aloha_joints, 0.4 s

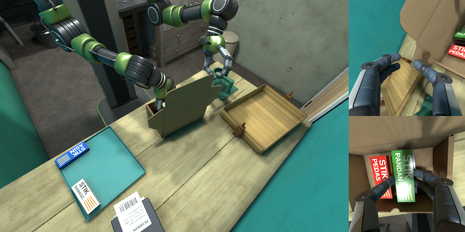R joints -23 15 81 36 -66 105, 582 49 848, 26 6 -96, -5 -100 -8, 37, tips 0 -32 145, 12 21 146, -12 21 147. L joints 15 11 105 34 -105 -1, 638 232 1008, 81 -32 -49, -59 -39 -71, 26, tips 0 22 146, 12 -21 146, -12 -21 146. Torso joints 673. Base. Camera 926 -194 1413, -45 35 -82, 56 82 5
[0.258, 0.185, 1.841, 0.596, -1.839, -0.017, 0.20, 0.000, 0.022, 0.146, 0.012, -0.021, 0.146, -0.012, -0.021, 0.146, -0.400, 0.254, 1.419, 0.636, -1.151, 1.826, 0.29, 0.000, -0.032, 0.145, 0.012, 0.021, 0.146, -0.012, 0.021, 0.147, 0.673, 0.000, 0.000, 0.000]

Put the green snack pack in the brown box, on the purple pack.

[0.259, 0.185, 1.840, 0.597, -1.840, -0.017, 0.21, 0.000, 0.022, 0.146, 0.012, -0.021, 0.146, -0.012, -0.021, 0.146, -0.400, 0.254, 1.364, 0.652, -1.106, 1.787, 0.17, 0.000, -0.024, 0.143, 0.012, 0.015, 0.144, -0.012, 0.012, 0.144, 0.673, 0.000, 0.000, 0.000]
